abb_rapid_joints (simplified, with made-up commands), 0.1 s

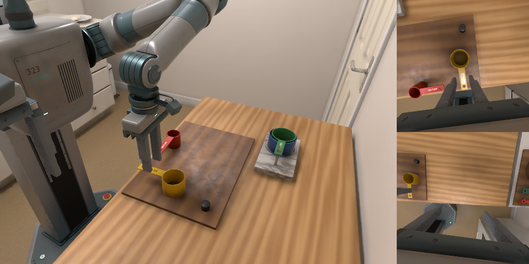R joints 123 60 -93 117 -64 105 -120, 467 -332 255, 0 0 -100, 0 -100 0, 128. L joints 115 12 -108 112 -71 70 98, 481 -25 93, 0 1 -100, 9 -100 -1, 38. Torso joints 630. Camera 841 -433 568, -39 72 -58, 87 48 1
T_ROB_R: MoveAbsJ [122.7,59.9,-92.9,116.7,-63.6,104.9,-120.2], v10, fine, tool0;
T_ROB_R: g_MoveTo 128.0;
T_ROB_L: MoveAbsJ [115.3,11.8,-108.2,111.8,-70.8,70.4,98.0], v10, fine, tool0;
T_ROB_L: g_MoveTo 37.8;
Set_torso [629.7];

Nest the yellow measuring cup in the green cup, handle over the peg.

T_ROB_L: MoveAbsJ [114.5,11.8,-108.8,112.1,-71.9,69.7,98.5], v40, fine, tool0;
